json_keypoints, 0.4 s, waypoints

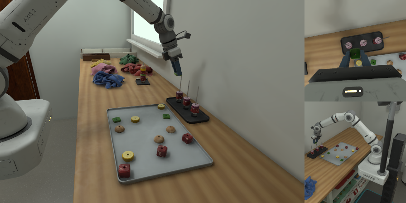R 734 176 187, 37 -5 -93, -8 -100 2, 32. Base. Camera 334 -575 412, 31 85 -42, 94 -33 4
{"arm": {"points": [689.3, 181.5, 298.1, 735.9, 202.0, 186.4, 731.5, 150.0, 187.2]}, "base": [0.0, 0.0, 0.000]}

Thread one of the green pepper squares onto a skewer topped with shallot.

{"arm": {"points": [727.7, 208.2, 295.7, 772.0, 232.9, 184.2, 773.2, 183.1, 184.7]}}
